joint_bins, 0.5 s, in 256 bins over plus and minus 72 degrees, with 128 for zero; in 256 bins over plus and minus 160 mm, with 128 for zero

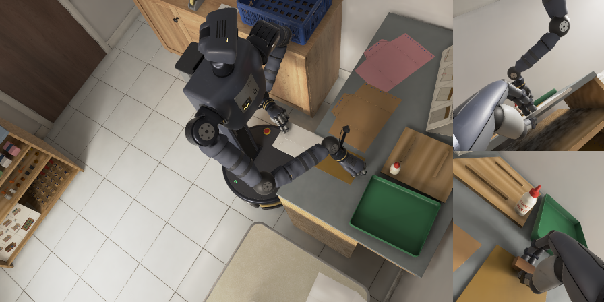R joints 45 6 -74 76 7 -71 72, 568 44 819, 5 0 -100, 100 0 5, 15, tips 15 30 124, 24 60 125, 6 60 125, -10 43 56, -22 42 50. L joints -15 39 -81 94 -123 -75 131, 192 71 806, 78 -37 -50, -45 21 -87, 6, tips 15 -36 123, 24 -56 124, 6 -58 125, -10 -43 56, -22 -41 51. Torso joints 771. Base. Camera 717 -478 2454, -40 18 -90, 81 53 -25

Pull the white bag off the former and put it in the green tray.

130 119 129 115 128 130 127 0 128 128 128 128 128 128 128 128 128 128 128 128 128 128 128 122 133 124 125 122 117 132 0 128 128 128 128 128 128 128 128 128 128 128 128 128 128 128 128 128 128 128
